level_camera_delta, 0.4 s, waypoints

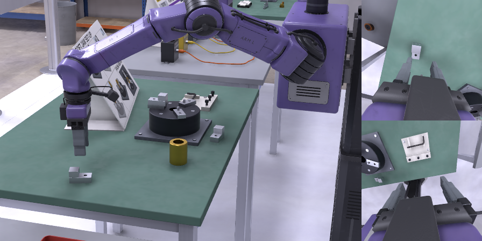R 143 446 1990, 0 100 0, 27 0 96, 94. L -251 619 1410, 1 100 0, -3 0 100, 50. Base. Camera 708, 0 36 93, 100 -1 0

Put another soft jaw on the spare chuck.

R500500500500500500500 L486518477499498501500 B500500500
